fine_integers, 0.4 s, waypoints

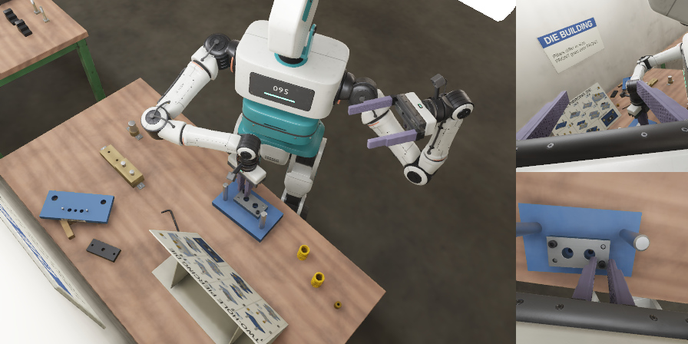R 333 -36 58, 1 -1 -100, -42 -91 1, 21. L 282 251 491, 51 -85 -15, -85 -47 -22, 128. Base. Camera 1012 154 1283, -53 -12 -84, -32 94 7
33340,-3585,5809,30618,-6663,159,2097,28171,25119,49074,16655,-12092,16274,12800,0,0,0

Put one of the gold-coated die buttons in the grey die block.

33754,-3821,11687,30869,-6172,874,2097,28171,25124,49074,16656,-12092,16273,12800,0,-2,2
